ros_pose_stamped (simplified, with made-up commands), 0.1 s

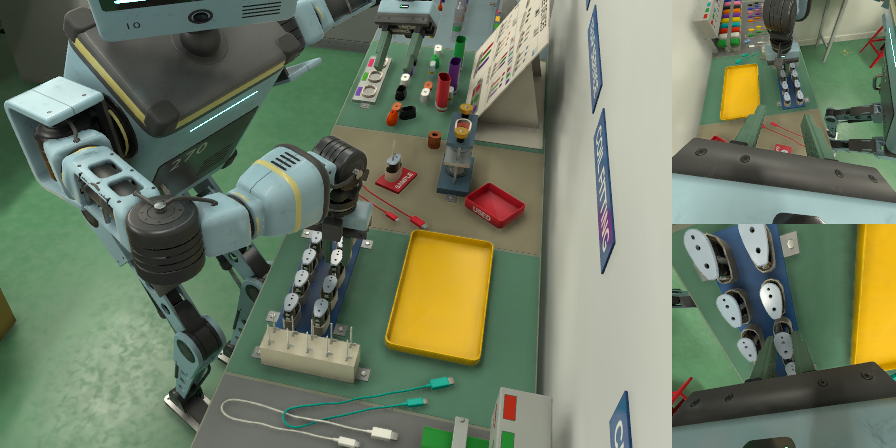R 457 -22 864, 0 -2 -100, 91 41 0, 22. L 364 263 1092, 23 -76 -61, -97 -14 -20, 50. Base. Camera 990 -685 1720, -46 57 -67, 78 63 0
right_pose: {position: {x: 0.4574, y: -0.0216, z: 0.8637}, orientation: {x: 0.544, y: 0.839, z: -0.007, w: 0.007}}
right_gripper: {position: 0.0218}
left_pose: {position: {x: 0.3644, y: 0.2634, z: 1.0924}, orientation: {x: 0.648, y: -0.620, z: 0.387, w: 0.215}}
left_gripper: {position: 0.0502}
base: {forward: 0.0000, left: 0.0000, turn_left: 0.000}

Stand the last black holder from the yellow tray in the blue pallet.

right_pose: {position: {x: 0.4570, y: -0.0227, z: 0.8557}, orientation: {x: 0.543, y: 0.840, z: -0.007, w: 0.005}}
right_gripper: {position: 0.0159}
left_pose: {position: {x: 0.3642, y: 0.2633, z: 1.0924}, orientation: {x: 0.648, y: -0.620, z: 0.387, w: 0.215}}
base: {forward: 0.0001, left: -0.0002, turn_left: 0.000}
